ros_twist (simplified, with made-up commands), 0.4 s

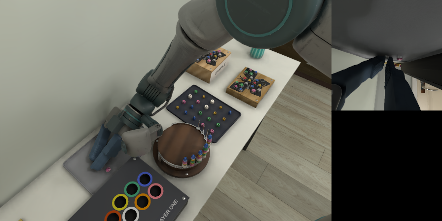R 677 -22 22, 33 80 -50, -87 46 16, 6. Base. Camera 410 145 565, 25 -58 -78, -92 -39 0

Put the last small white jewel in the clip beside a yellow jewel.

twist: {linear: {x: 0.000, y: -0.002, z: 0.014}, angular: {x: 0.01, y: 0.00, z: 0.00}}
gripper: {position: 0.005}
cmd_vel: {linear: {x: 0.000, y: 0.000}, angular: {z: 0.000}}
